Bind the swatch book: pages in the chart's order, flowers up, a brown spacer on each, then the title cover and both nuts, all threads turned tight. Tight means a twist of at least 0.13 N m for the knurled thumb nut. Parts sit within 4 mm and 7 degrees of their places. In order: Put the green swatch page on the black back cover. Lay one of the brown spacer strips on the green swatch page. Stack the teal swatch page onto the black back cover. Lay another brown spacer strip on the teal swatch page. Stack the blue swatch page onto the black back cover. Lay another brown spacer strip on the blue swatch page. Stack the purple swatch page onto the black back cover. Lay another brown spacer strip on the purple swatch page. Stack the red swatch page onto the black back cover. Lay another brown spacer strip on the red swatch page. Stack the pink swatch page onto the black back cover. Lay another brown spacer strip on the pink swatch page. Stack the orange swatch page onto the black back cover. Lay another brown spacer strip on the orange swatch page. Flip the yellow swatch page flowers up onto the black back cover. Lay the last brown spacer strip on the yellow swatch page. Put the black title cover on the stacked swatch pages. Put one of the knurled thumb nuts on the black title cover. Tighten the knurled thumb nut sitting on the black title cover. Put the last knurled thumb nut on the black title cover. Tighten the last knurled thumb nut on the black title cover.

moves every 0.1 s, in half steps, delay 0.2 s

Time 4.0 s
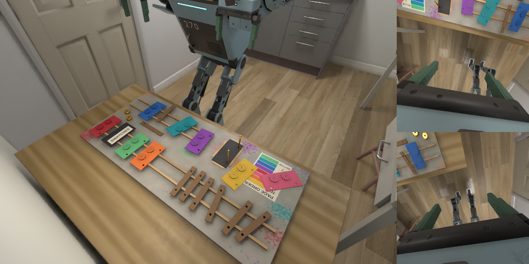C546 R436568480500600500421500561110e391528542 L528571418500600501421500562110e600522444

hold
B500501500
B501503500
B503507500
B505510500
B506514501
B507517501
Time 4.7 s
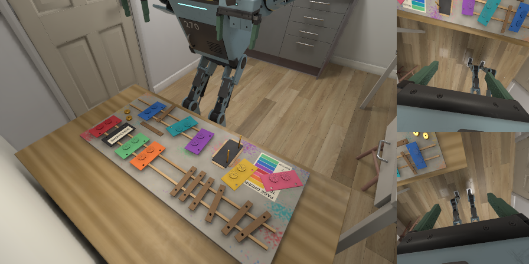C546 R437568479500600500421500561110e391528540 L528570417500600500421500562110e600522443

B508520501
B509522501
B510525501
B512527501
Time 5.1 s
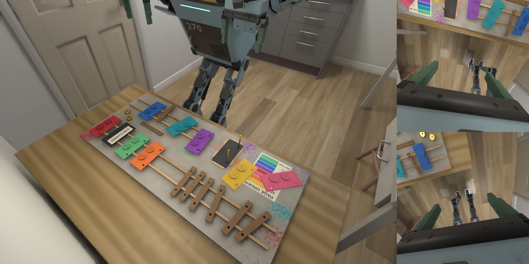C546 R441568471500600500421500561110e396528531 L533570409500600501421500561110e606522434

B513530501
B514532501
B514534501
B514535501
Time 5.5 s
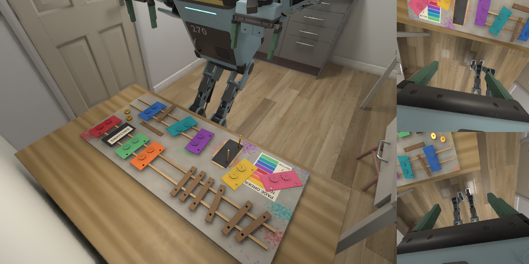C546 R447568461500600500421500561110e401528522 L539571399500600501421500561110e611522425

B515537501
B516538501
B516539501
B516539502
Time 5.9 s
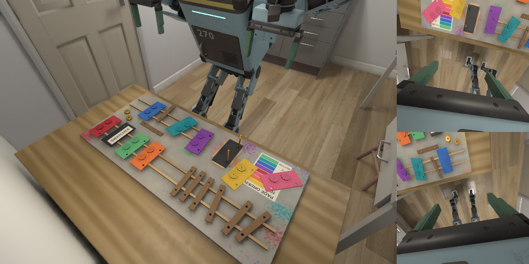C546 R457568444500600500420500560110e412528503 L549570383500600501421500561110e622522407

B517539502
B517539501
B516538501
B515538501
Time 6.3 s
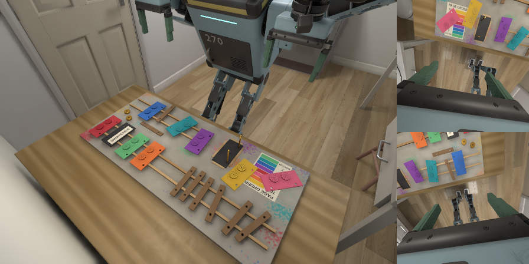C546 R466568428500600500420500560110e421528486 L559571366500600501420500560110e632522391

B515537502
B515535502
B515534501
B514532501
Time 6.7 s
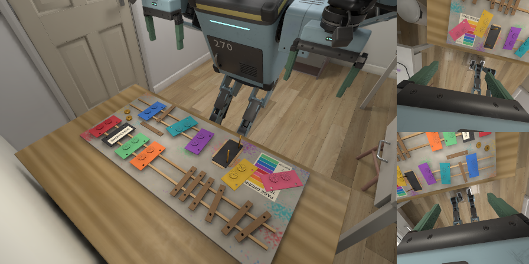C546 R476568412500600500420500560110e430528470 L569571351500600501420500560110e641522377

B512530501
B511528501
B511525501
B510523501
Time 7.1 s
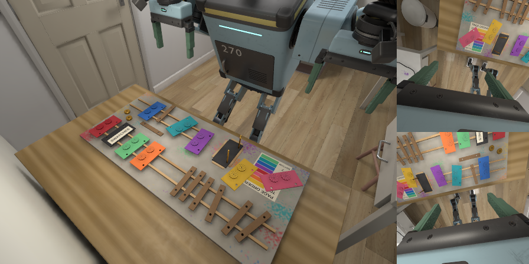C546 R483568399500600500420500560110e437528458 L576571338500600501420500560110e649522364

B508520501
B507517500
B506513500
B504510500
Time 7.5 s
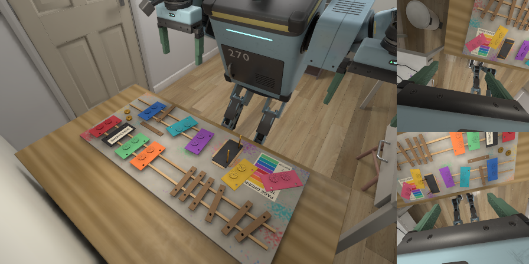C546 R488568390500600500419500559110e441528451 L581571330500600501420500560110e653522358

B503507500
hold
hold
hold
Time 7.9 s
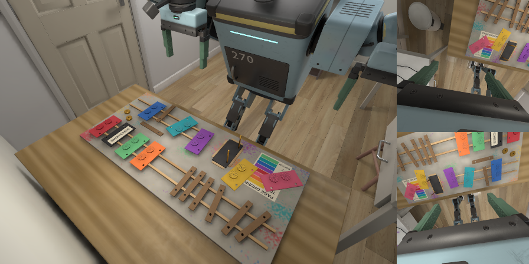C546 R491568386500600500419500559110e444528446 L584571325500600501420500560110e655522353

E498500
E481504
E452510
E423516
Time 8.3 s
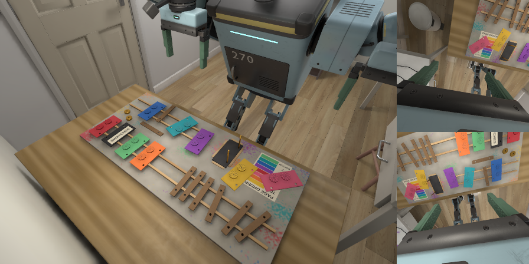C546 R491568386500600500420500559110e444528446 L584571326500600501420500560110e655522353

E408519
E417517
E445511
hold
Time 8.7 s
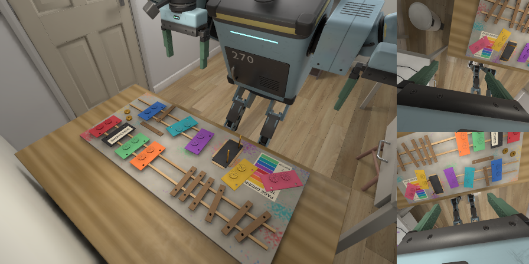C546 R491568386500600500419500559110e444528446 L584571326500600501420500560110e655522353

hold
hold
hold
hold
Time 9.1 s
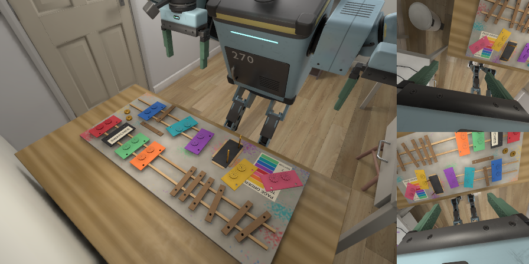C546 R491568386500600500419500559110e444528446 L584571325500600501420500560110e655522353

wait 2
L502500499
L505500496501498502500
L509502496502494503500
L512502493502492503500
L518502491502490503500e516508508
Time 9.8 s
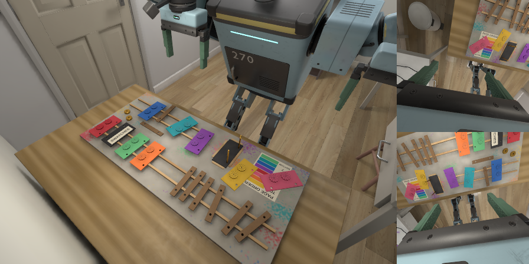C546 R491568386500600500419500559110e444528446 L585571325499600502419498558110e656524353

L523504488504486505500e520510510
L525508486506484508500e524518509
L528510487507484510500e526526508
L531514484507482510500e529530508
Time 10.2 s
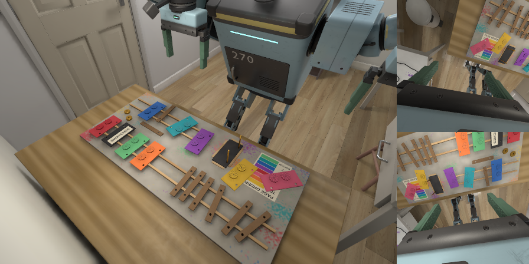C546 R491568386500600500420500559110e444528446 L589572323495600504414493550110e661526355

L531516484510480510500e530534507
L532520486511480512500e529540506
L530526487514480512500e529546506
L526530488515480514500e525548504
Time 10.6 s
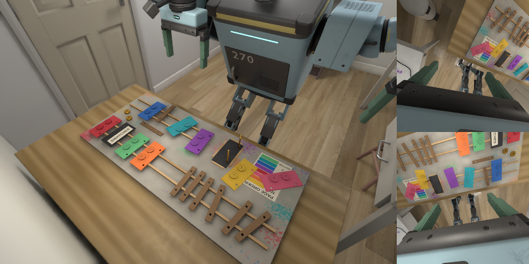C546 R491568386500600500419500559110e444527446 L596575319485598510408483536110e667534356

L522534489515480514500e521550502
L516538491518482514500e519556498
L508542491521484514500e512558493
L500546493521486514500e507562490
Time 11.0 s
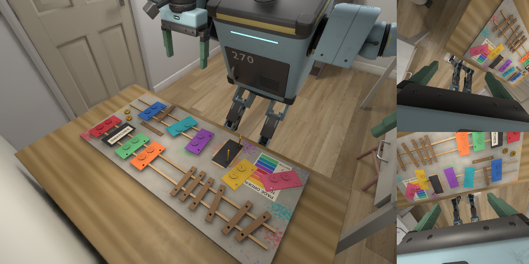C546 R491568386500600500419500559110e444528446 L600582317475595518407471522110e671543357

L490550497522488513500e503568488
L482550499521490512500e497566482
L470550500523494510500
L460550503524498509500
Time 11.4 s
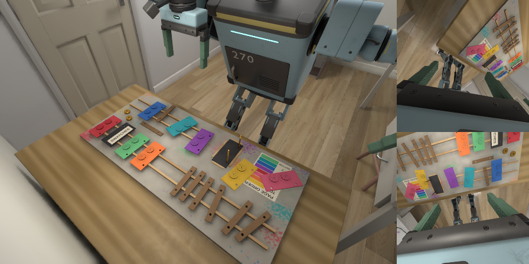C546 R491568386500600500419500559110e444527446 L599593316461587531409458505110e673560354

L450548507523500508500e469556468
L443544510522502506500e463542468
L437536512518504504500e456538465
L431536514517508502500e450536463
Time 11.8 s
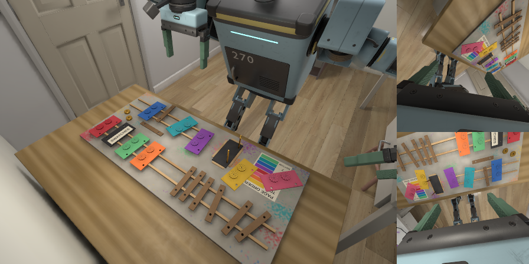C546 R491568386500600500419500559110e444528446 L588603318456577546412452497110e666573347

L425532513513512500500e443528460
L422528509504516499500e432520456
L420522503496518498500e429512458
L418520497487520500500e425502459
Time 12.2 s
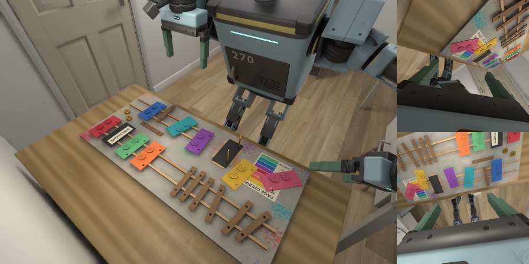C546 R491568386500600500419500559110e444528446 L572610321461573556412452501110e653579338

L418516494483522500500e425492463
L421512491477524500500e425482466
L426506488476524498500e426476471
L432502489475522496500e429470475
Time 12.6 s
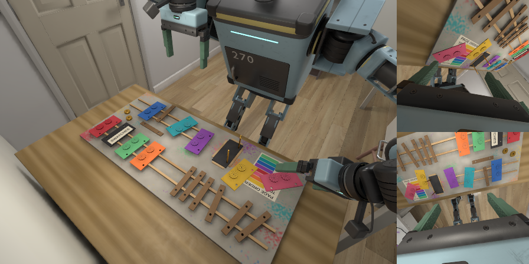C546 R491568386500600500420500559110e444527446 L554614320471580553414454521110e637578330

L438498487472522496500e436460481
L444494485471522494500e439456485
L448488484472520493500e440454490
L454486482472518493500e442454493
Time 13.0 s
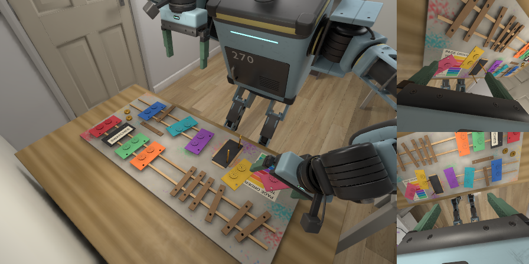C546 R491568386500600500419500559110e444528446 L540614317482590540418464544110e621570325

L460484480472516493500e450454497
L467484480474514492500e458456501
L472480479474512492500e462458503
L476478481477512492500e466460505
